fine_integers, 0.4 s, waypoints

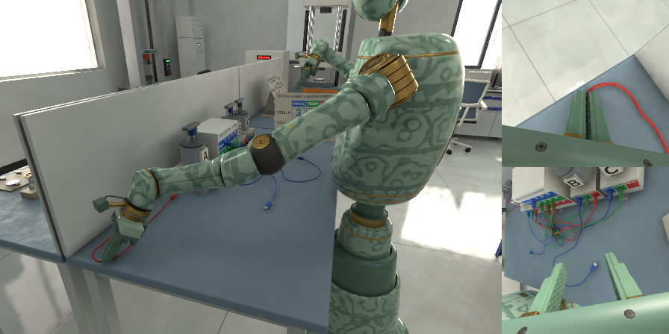R 352 -458 314, 35 55 -75, 26 -83 -49, 50. L 638 544 16, 42 42 -81, 73 -69 2, 2. Base. Camera 135 969 499, 28 -87 -40, -95 -31 1
35207,-45849,31382,-25029,-1984,-5663,5020,63771,54439,1568,-25539,-11136,-8480,245,0,0,0

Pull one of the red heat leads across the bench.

35264,-45831,31371,-25032,-1983,-5656,5020,62996,54247,2232,-25575,-11151,-8491,0,0,0,-1
